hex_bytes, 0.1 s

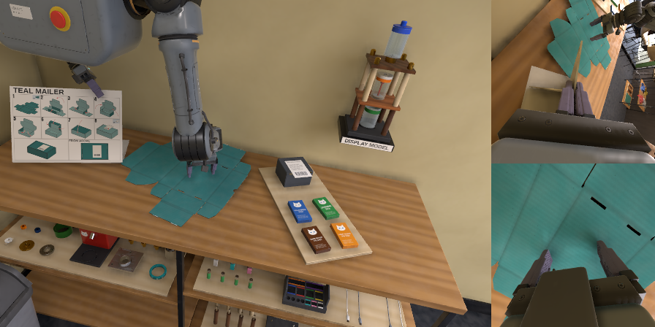R -102 809 1076, -9 96 26, 94 0 34, 89. L -544 586 1255, 63 71 -32, 13 -50 -86, 7. Base. Camera 836, 6 57 82, 99 -10 0

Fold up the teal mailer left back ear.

7F37FC82B8008008000AE800800800800800800FFF800800800
